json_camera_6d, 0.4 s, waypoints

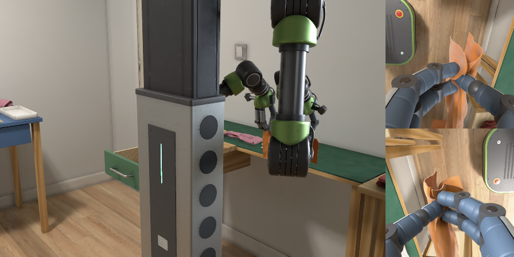R 384 31 1414, 13 93 34, -78 31 -55, 0, tips 0 -16 142, 12 -5 143, -12 -3 143. L 274 0 1545, 14 93 34, 74 -33 59, 0, tips 0 15 143, 12 2 144, -12 4 144. Base. Camera 1337, 0 -97 -24
{"right": {"position": [0.384, 0.031, 1.414], "rotation": [0.618, 0.195, -0.762, -0.775, 0.311, -0.550], "gripper": 0.000, "thumb": [0.000, -0.016, 0.142], "index": [0.012, -0.005, 0.143], "middle": [-0.012, -0.003, 0.143]}, "left": {"position": [0.274, 0.000, 1.545], "rotation": [-0.659, -0.174, 0.732, 0.740, -0.327, 0.588], "gripper": 0.000, "thumb": [0.000, 0.015, 0.143], "index": [0.012, 0.002, 0.144], "middle": [-0.012, 0.004, 0.144]}, "base": [0.000, 0.000, 0.000]}

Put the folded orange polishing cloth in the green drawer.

{"right": {"position": [0.384, 0.031, 1.414], "rotation": [0.618, 0.193, -0.762, -0.775, 0.312, -0.549], "gripper": 0.000, "thumb": [0.000, 0.007, 0.130], "index": [0.012, -0.021, 0.133], "middle": [-0.012, -0.020, 0.133]}, "left": {"position": [0.274, -0.001, 1.545], "rotation": [-0.659, -0.172, 0.732, 0.740, -0.327, 0.588], "gripper": 0.000, "thumb": [0.000, -0.011, 0.129], "index": [0.012, 0.019, 0.133], "middle": [-0.012, 0.023, 0.132]}, "base": [-0.011, 0.085, -0.003]}
